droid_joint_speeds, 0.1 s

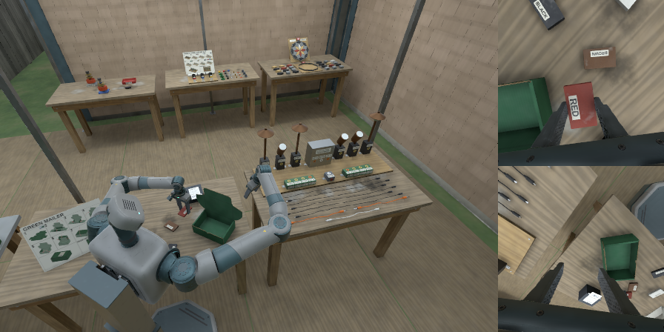R joints 94 41 -85 82 103 -78 -30, 723 -201 326, 12 36 -93, -95 31 0, 72. L joints 69 43 -81 109 74 -90 64, 563 222 111, 0 0 -100, 0 100 0, 54. Torso joints 783. Base. Camera -248 -691 1474, 68 35 -65, 45 -89 -1

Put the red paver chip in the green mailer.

[0.00, 0.00, 0.00, 0.01, 0.00, 0.00, 0.01, 0.44, 0.15, -0.58, -0.05, -0.24, 0.05, -0.13, 0.33, 0.65, 0.000, 0.000, 0.000, 0.00]
